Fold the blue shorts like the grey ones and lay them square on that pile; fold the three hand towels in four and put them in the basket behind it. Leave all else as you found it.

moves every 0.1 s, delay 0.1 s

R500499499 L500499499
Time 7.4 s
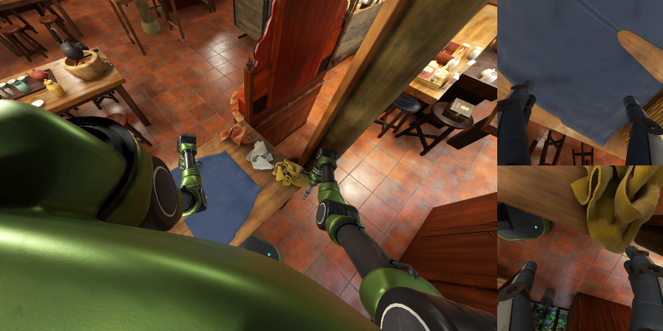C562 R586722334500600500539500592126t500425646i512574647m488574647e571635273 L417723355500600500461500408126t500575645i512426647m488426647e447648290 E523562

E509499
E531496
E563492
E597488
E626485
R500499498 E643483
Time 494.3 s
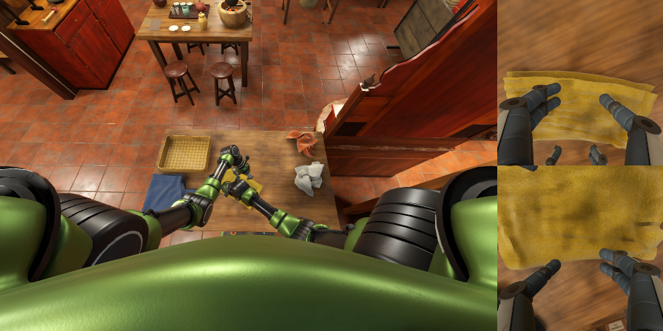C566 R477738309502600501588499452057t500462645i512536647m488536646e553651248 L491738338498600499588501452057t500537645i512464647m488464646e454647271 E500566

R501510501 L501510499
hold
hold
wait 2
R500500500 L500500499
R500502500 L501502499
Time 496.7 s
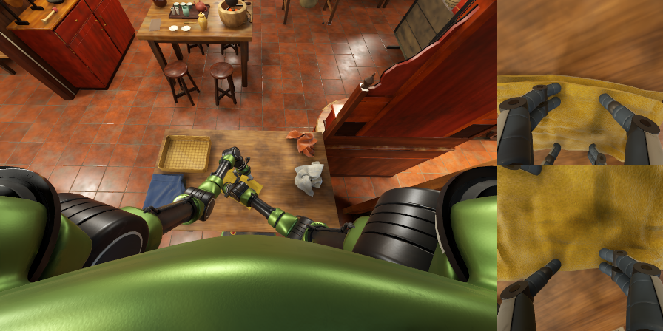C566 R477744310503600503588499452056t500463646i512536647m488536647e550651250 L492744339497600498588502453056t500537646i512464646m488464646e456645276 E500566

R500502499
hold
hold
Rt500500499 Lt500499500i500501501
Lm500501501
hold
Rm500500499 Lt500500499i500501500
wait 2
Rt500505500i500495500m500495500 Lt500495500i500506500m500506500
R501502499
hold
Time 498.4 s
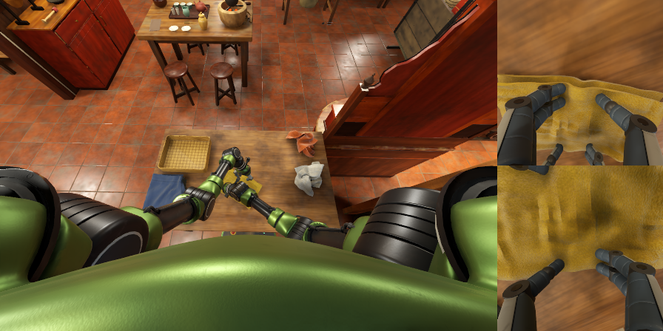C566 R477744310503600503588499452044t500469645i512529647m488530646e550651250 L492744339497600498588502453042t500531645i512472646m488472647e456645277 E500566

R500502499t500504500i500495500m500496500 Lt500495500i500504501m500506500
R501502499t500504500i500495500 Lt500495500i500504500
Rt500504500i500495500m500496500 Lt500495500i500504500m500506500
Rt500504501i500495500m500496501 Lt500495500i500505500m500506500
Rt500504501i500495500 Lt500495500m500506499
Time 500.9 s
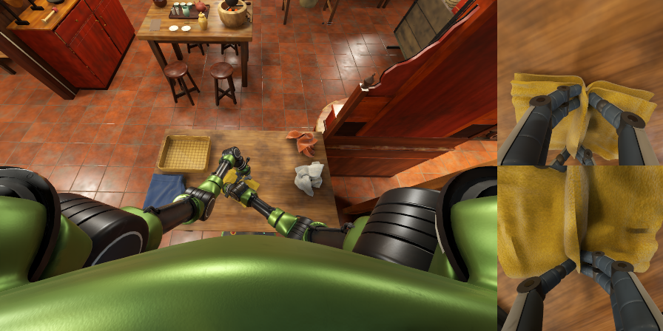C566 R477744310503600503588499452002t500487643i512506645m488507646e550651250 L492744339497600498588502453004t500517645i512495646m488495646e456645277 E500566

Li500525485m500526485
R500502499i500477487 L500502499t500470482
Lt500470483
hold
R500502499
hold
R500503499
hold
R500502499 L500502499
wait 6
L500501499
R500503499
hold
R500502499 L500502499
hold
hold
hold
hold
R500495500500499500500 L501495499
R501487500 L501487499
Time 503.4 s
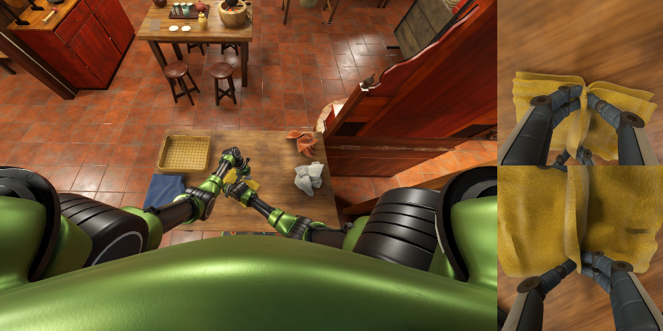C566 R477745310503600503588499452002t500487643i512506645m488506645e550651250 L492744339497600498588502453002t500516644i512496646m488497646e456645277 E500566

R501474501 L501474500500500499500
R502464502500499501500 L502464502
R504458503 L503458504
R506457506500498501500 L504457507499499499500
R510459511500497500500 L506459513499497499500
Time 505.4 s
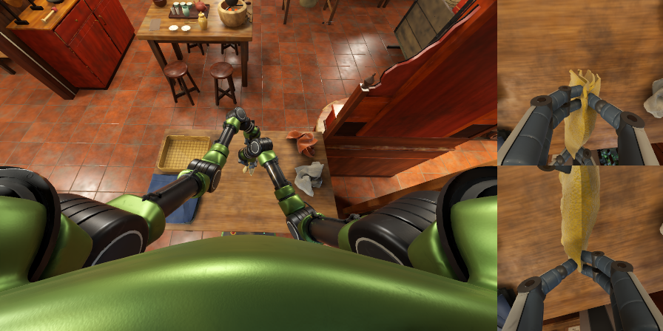C566 R503705345509600502599492487001t500488643i512506645m488506645e549649262 L508705377507600495599492487002t500516644i512497645m488497646e463629302 E500566

R522494529500491498500 L513494531501491498500
R517495522500493498500 L510495523501493499500
R510497513 L506496513
R505498505500498499500
hold
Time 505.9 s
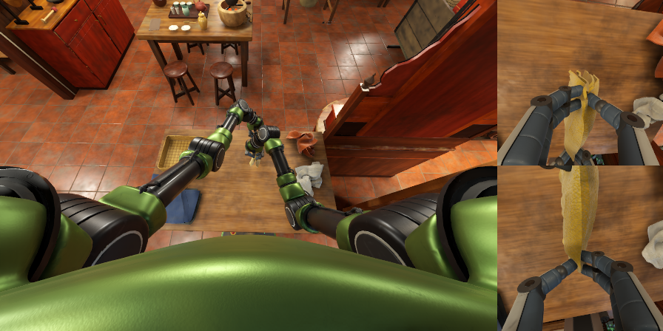C566 R511704355510599503599490497001t500488643i512506645m488506645e548647269 L512704387510599496599490497001t500516644i512497645m488497646e466618312 E500566

hold
hold
hold
hold
hold
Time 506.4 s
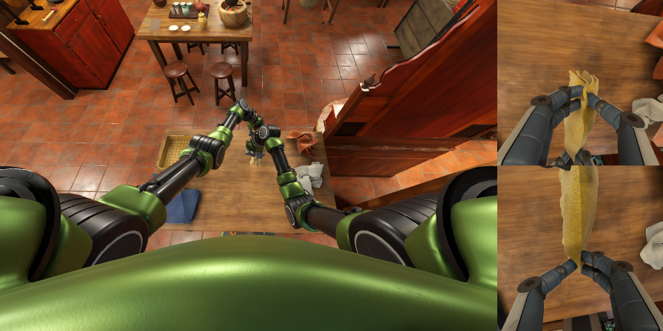C566 R511703355511599503599489497001t500488643i512506645m488506645e548647270 L512704388510599497599490497001t500516644i512497645m488497646e466618313 E500566

L499498497
L499498497
hold
hold
hold
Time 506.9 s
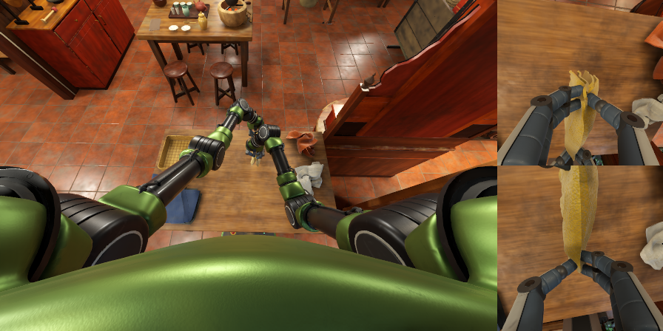C566 R511704355511599503599489497001t500488643i512506645m488506645e548647270 L512703388510599497599490497001t500516644i512497645m488497646e466618312 E500566

hold
hold
hold
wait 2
B500503500
B500512500
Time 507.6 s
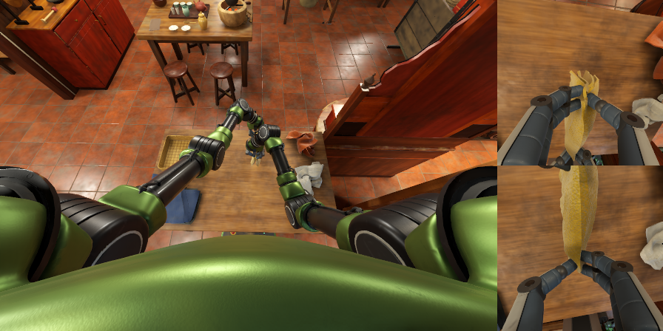C566 R511704355511599503599489497001t500488643i512506645m488506645e548647270 L512703388510599497599490497001t500516644i512497645m488497646e466618312 E500566

B500524500
B500536500
B500546501
B500555501
B500561501
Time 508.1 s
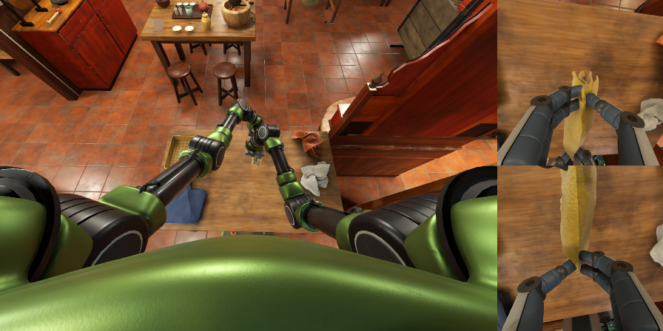C566 R509704355510599503599490497001t500488643i512506645m488506645e546647270 L510703388509599497600490497001t500516644i512497645m488497646e463618312 E500566

B500564500
B500565501
B500564501
B500561501
B500555500
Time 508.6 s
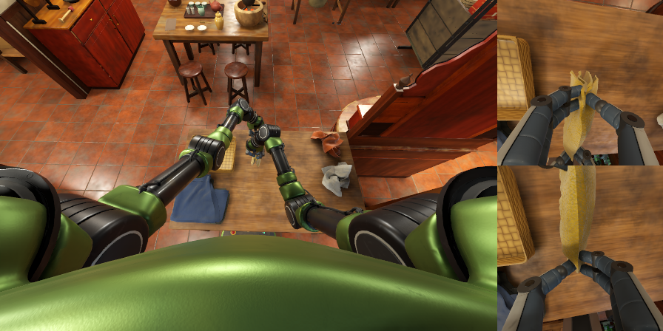C566 R511704355511599503599489497001t500488643i512506645m488506645e549647270 L512703388510599496599490497001t500516644i512497645m488497646e466618312 E500566

B500547500
B500536501
B500525501
B500513500
hold
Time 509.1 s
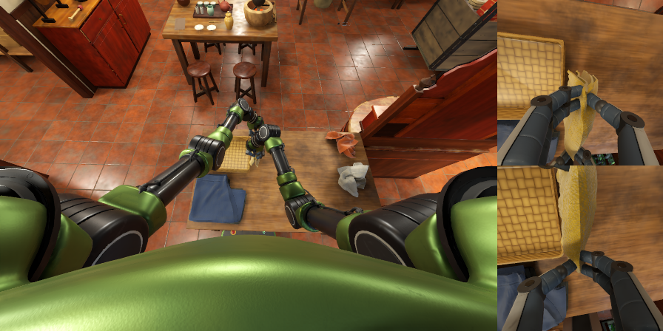C566 R513703355511599503599489497001t500488643i512506645m488506645e550647270 L514703388510599496599490497001t500516644i512497645m488497646e468618312 E500566

hold
hold
hold
hold
hold
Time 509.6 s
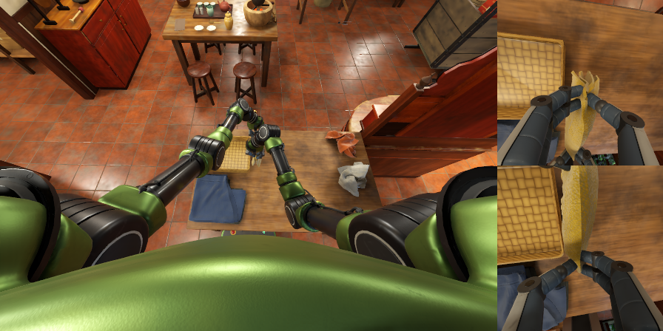C566 R511704355510599503599490497001t500488643i512506645m488506645e547647270 L512703388510599497599490497001t500516644i512497645m488497646e465618312 E500566

L498498498
hold
Le500502501
L501498498e500506499
Re499508502 Le499512497
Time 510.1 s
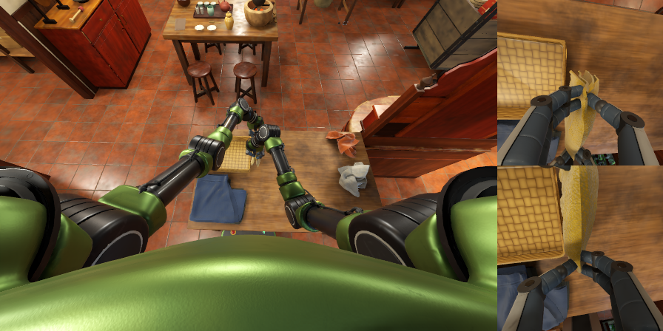C566 R511703355511599503599489497001t500488643i512506645m488506645e548647270 L512703388510599497599490497001t500516644i512497645m488497646e466618312 E500566

R500498499e499510503 Le499516496
R499498499e499513503 Le498519496
Re499515503 Le498521496
Re499517504 Le498523496
Re499520504 Le498525496
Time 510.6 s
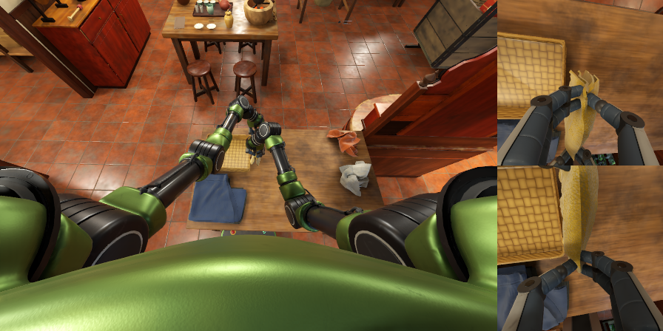C566 R511699355511599503599489497001t500488643i512506645m488506645e548647270 L512698388510599497599490497001t500516644i512497645m488497646e465621310 E500566

Re499521505 Le499527497
Re498523506 Le499528497
Re498524506 Le499528498
Re498524507 Le499528499
Re498524508 Le500527500
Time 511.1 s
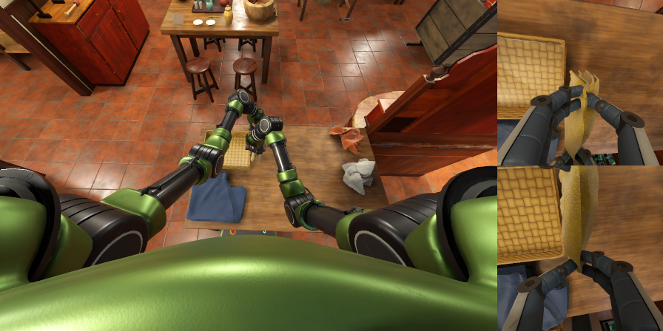C566 R511688355511599503599489497001t500488643i512506645m488506645e548648272 L512688388510599497599490497001t500516644i512497645m488497646e465625307 E500566

Re498524508 L500498499e500526501
Re498524509 Le500525502
Re497524509 Le500525502
Re497524510 Le500525503
Re497524510 Le501525503
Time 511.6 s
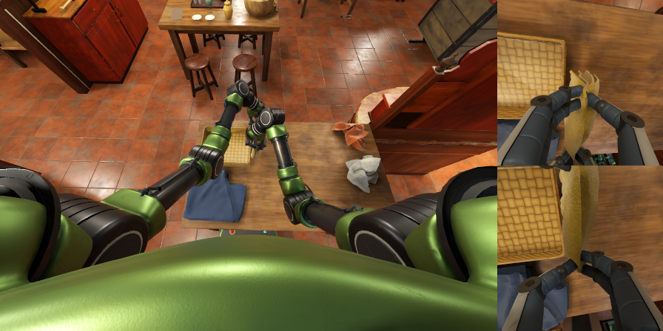C566 R511677355511599503599489497001t500488643i512506645m488506645e547647274 L512677388510599497599490497001t500516644i512497645m488497646e464626307 E500566

Re497524511 Le501524504
Re497523511 Le501523504
Re497522512 Le501522505
Re497522512 Le501522505
Re496522513 Le501522506
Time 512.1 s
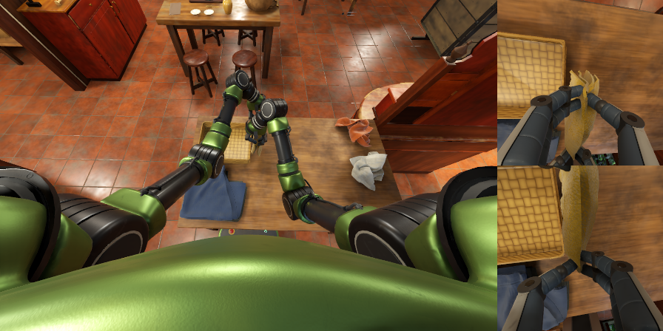C566 R511666355511599503599489497001t500488643i512506645m488506645e546645278 L512665388510599497599490497001t500516644i512497645m488497646e465625308 E500566

Re497521512 Le501520506
R500500499e497517511 L499500499e501517505
Re497513509 Le501513505
Re498510507 Le501510504
hold
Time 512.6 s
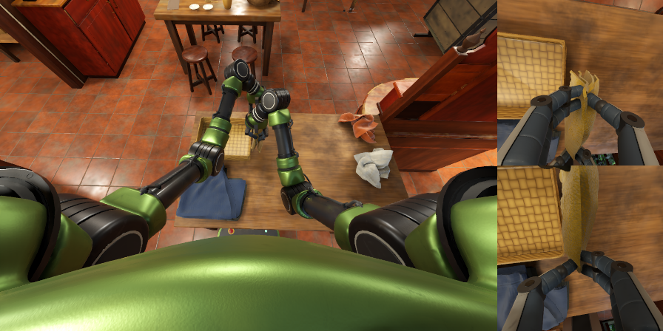C566 R511656355511599503599489497001t500488643i512506645m488506645e545643282 L512656388510599497599490497001t500516644i512497645m488497646e465623309 E500566

Re499506505 Le501505503
hold
hold
hold
hold
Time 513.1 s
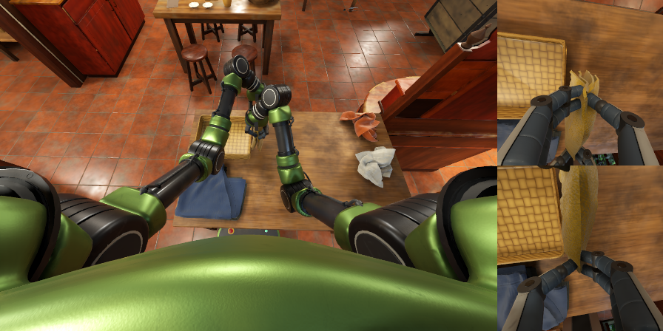C566 R511654355511599503599489497001t500488643i512506645m488506645e544642283 L512653388510599497599490497001t500516644i512497645m488497646e465622310 E500566

L500500498
hold
R497502500500500499500 L497502500500500499500
R493504502 L493504503501500498500
R486508506501500497500 L487508506501500497500
R480511509501500496500 L481511509502499495500
R476513510501500495500 L477514510502499494500
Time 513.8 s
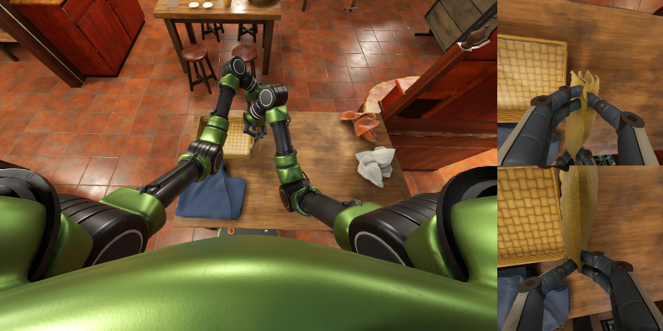C566 R508656357513599503599487497001t500488643i512506645m488506645e542641284 L509656390513599497599487497001t500516644i512497645m488497646e463622310 E500566

R475515509501500494500 L475516510502499494500
R474516506501500494500 L475517507501500493500
R474518503501500494500 L474518504501500493500
R474519502501500495500 L474519502500500493500
R474519501500500495500 L474519501500499493500
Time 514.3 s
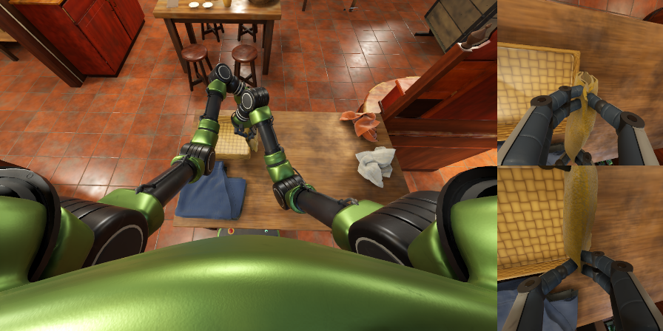C566 R498663360522598504598478496001t500488642i512506645m488506646e537640285 L499663393522598499597478497001t500516644i512498645m488497646e456625309 E500566

R474519500500500495500 L475519501500499494500
R475519500500500495500 L475519500500500494500
R475518500500500495500 L475518500500500494500
R475518500500500495500 L474518500500500494500
R474518499500500495500 L474518500500500494500
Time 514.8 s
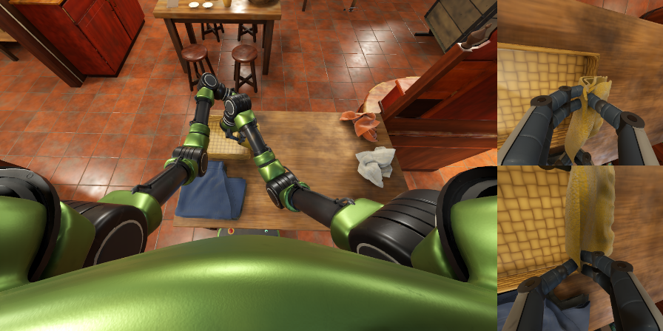C566 R487671361529596503596471496001t500488642i512506646m488506646e531637287 L489671393531595499595469497001t500516644i512498645m488497646e450626308 E500566

R474518499501500496500 L474518499500500495500
R474518499501500496500 L474518499500500495500
R475518499500500496500 L474518499500500495500
R474517500500500496500t500526485 L474517499500499495500
R474517500500500496500 L474516499500500495500
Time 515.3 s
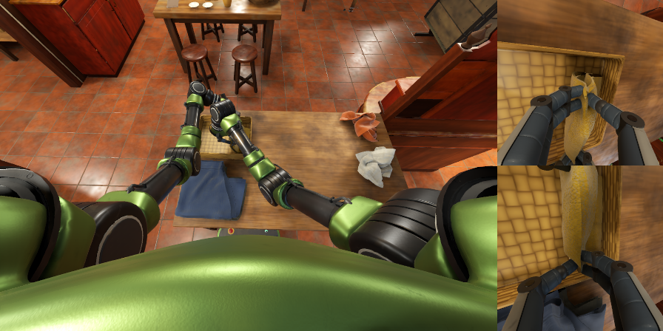C566 R478678361535594503594465495001t500488642i512506646m488507646e525635288 L479678393537593499593463497001t500516644i512498645m488497646e445626308 E500566

R473516499500500496500 L473516500500500495500
R473516499500500497500 L473516500500500495500
R473515499500500497500 L473515499500500496500
R474515499500500497500 L473515499500500496500
R476513499500500497500 L477513499500500496500
